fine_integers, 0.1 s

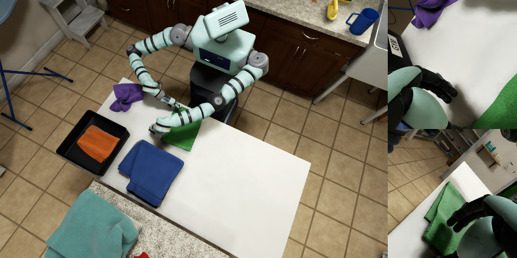R 420 -119 827, 0 23 -97, 0 97 23, 46, tips 13 10 104, 18 68 105, 4 69 105. L 613 -114 842, 6 21 -98, -1 98 21, 47, tips 13 -10 104, 17 -69 105, 4 -69 106. Base. Camera 926 254 2014, -34 -16 -93, -45 89 1
41988,-11870,82691,73,31180,3673,4603,1253,985,10407,1760,6823,10529,385,6873,10483,61327,-11354,84206,-113,30682,3222,4656,1254,-983,10436,1740,-6899,10506,360,-6899,10551,0,0,0

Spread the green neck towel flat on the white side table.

41619,-13269,82698,72,31275,2669,4600,1265,964,10412,1780,6895,10493,385,6938,10469,61249,-12055,85156,-347,30774,2504,4632,1286,-935,10442,1734,-6927,10506,364,-6893,10555,0,-13,0
